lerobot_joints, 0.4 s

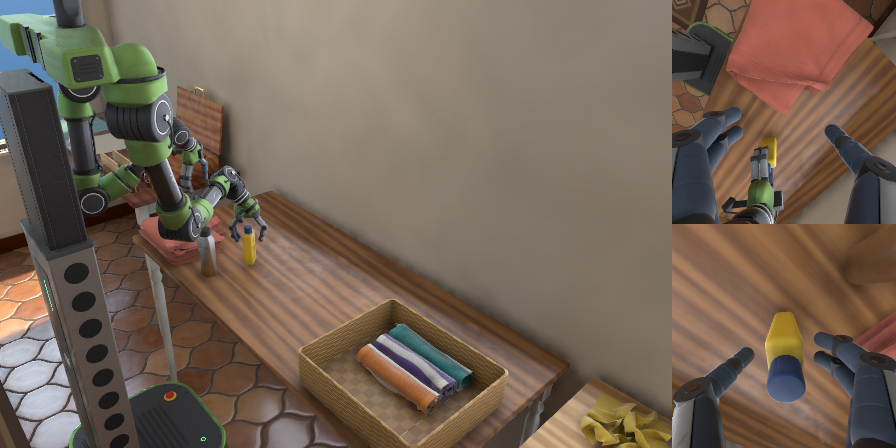R joints -39 13 81 -40 -89 -98, 495 24 905, 0 0 -100, -72 70 0, 66, tips 0 -42 146, 12 41 146, -12 41 146. L joints -7 -12 137 -23 -88 -151, 414 226 1072, 4 2 -100, 88 48 5, 91, tips 0 55 146, 12 -54 147, -12 -53 147. Torso joints 757. Base. Camera -393 -1499 1920, 57 67 -48, 77 -64 1
{"right_j1.pos": -39.0, "right_j2.pos": 13.1, "right_j3.pos": 80.9, "right_j4.pos": -39.7, "right_j5.pos": -88.7, "right_j6.pos": -97.6, "right_grip.pos": 52, "right_thumb_x.pos": 0.0, "right_thumb_y.pos": -42.1, "right_thumb_z.pos": 145.6, "right_index_x.pos": 11.5, "right_index_y.pos": 40.7, "right_index_z.pos": 146.3, "right_middle_x.pos": -11.5, "right_middle_y.pos": 40.6, "right_middle_z.pos": 146.2, "left_j1.pos": -7.4, "left_j2.pos": -11.7, "left_j3.pos": 137.1, "left_j4.pos": -23.5, "left_j5.pos": -88.5, "left_j6.pos": -151.3, "left_grip.pos": 72, "left_thumb_x.pos": 0.0, "left_thumb_y.pos": 54.7, "left_thumb_z.pos": 145.5, "left_index_x.pos": 11.5, "left_index_y.pos": -54.0, "left_index_z.pos": 146.9, "left_middle_x.pos": -11.5, "left_middle_y.pos": -53.5, "left_middle_z.pos": 146.5, "t1.pos": 757.3, "forward.pos": 0.0, "left.pos": 0.0, "turn_left.pos": 0.0}

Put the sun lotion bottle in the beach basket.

{"right_j1.pos": -39.1, "right_j2.pos": 13.1, "right_j3.pos": 80.8, "right_j4.pos": -39.7, "right_j5.pos": -88.6, "right_j6.pos": -97.4, "right_grip.pos": 43, "right_thumb_x.pos": 0.0, "right_thumb_y.pos": -36.2, "right_thumb_z.pos": 145.6, "right_index_x.pos": 11.5, "right_index_y.pos": 35.7, "right_index_z.pos": 146.3, "right_middle_x.pos": -11.5, "right_middle_y.pos": 35.6, "right_middle_z.pos": 146.2, "left_j1.pos": -7.4, "left_j2.pos": -11.7, "left_j3.pos": 137.1, "left_j4.pos": -23.5, "left_j5.pos": -88.5, "left_j6.pos": -151.3, "left_grip.pos": 73, "left_thumb_x.pos": 0.0, "left_thumb_y.pos": 54.8, "left_thumb_z.pos": 145.5, "left_index_x.pos": 11.5, "left_index_y.pos": -54.4, "left_index_z.pos": 146.9, "left_middle_x.pos": -11.5, "left_middle_y.pos": -53.8, "left_middle_z.pos": 146.5, "t1.pos": 757.3, "forward.pos": 0.0, "left.pos": -0.1, "turn_left.pos": 0.0}
